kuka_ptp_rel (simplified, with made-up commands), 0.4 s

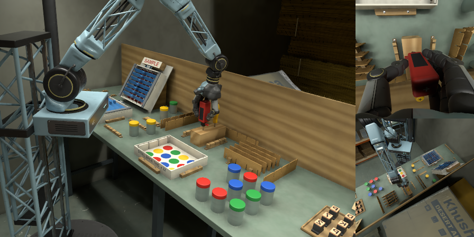R joints -3 34 20 106 -3 43 -103, 651 242 160, -8 15 -99, -57 81 16, 40, tips 0 -27 174, 30 27 179, 0 36 179, -30 -2 174. Torso joints 564. Base. Camera 480 -1136 672, 2 93 -37, 100 0 6

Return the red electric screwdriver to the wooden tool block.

GRIP(55.4)
SET_thumb({thumb_x 0.0, thumb_y -11.4, thumb_z 0.8})
SET_index({index_x 0.0, index_y 10.2, index_z -1.0})
SET_middle({middle_x 0.0, middle_y 8.5, middle_z -0.8})
SET_ring({ring_x 0.0, ring_y 18.9, ring_z 1.6})
